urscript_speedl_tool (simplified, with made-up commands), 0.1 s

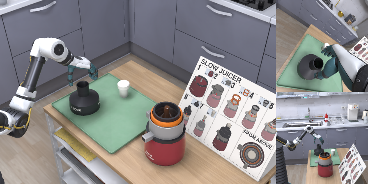R -239 900 1223, 0 100 0, 81 0 59, 81, tips 15 -1 124, 21 95 125, 4 94 126, -13 95 121, -27 94 107. Base. Camera 1049, 0 62 78, 100 0 0

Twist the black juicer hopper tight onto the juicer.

speedl(in_tool([-0.002, 0.000, 0.100, 0.00, 0.00, 0.00]), a=5)
rq_move(107)
set_thumb([0.000, 0.011, 0.001])
set_index([0.000, 0.000, 0.000])
set_middle([0.000, -0.012, 0.001])
set_ring([0.000, 0.000, 0.000])
set_little([0.000, 0.000, 0.000])
set_base([0.000, 0.000, 0.00])
